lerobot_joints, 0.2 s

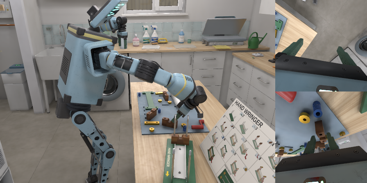R joints 112 76 -126 68 -53 88 37, 337 -556 66, -33 46 -82, -81 -58 0, 36. L joints 123 63 -79 117 -72 108 -122, 388 304 335, 0 0 -100, 0 100 0, 110. Torso joints 471. Base. Camera -334 -1443 689, 41 83 -38, 89 -45 -1
{"right_j1.pos": 112.3, "right_j2.pos": 75.8, "right_j3.pos": -126.2, "right_j4.pos": 68.2, "right_j5.pos": -53.1, "right_j6.pos": 88.0, "right_j7.pos": 36.7, "right_grip.pos": 33, "left_j1.pos": 122.7, "left_j2.pos": 62.7, "left_j3.pos": -79.2, "left_j4.pos": 117.4, "left_j5.pos": -72.4, "left_j6.pos": 108.0, "left_j7.pos": -121.9, "left_grip.pos": 100, "t1.pos": 470.5, "forward.pos": 0.0, "left.pos": 0.0, "turn_left.pos": 0.0}

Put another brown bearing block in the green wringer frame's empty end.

{"right_j1.pos": 109.4, "right_j2.pos": 74.4, "right_j3.pos": -126.3, "right_j4.pos": 66.6, "right_j5.pos": -51.8, "right_j6.pos": 85.9, "right_j7.pos": 35.0, "right_grip.pos": 33, "left_j1.pos": 122.7, "left_j2.pos": 62.7, "left_j3.pos": -79.2, "left_j4.pos": 117.4, "left_j5.pos": -72.4, "left_j6.pos": 108.0, "left_j7.pos": -121.9, "left_grip.pos": 100, "t1.pos": 470.5, "forward.pos": -0.2, "left.pos": -0.1, "turn_left.pos": 0.0}
